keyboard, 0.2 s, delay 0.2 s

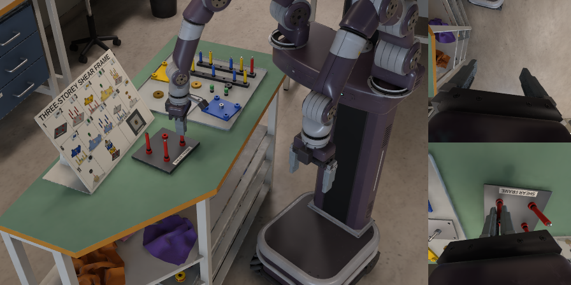R -133 1170 1445, -1 100 -1, -26 -1 -96, 11. L 228 996 1031, 0 100 0, 71 0 -70, 94. Base. Camera 2031, -1 65 76, 100 2 0

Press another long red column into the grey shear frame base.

R> f1 x11 L> d1
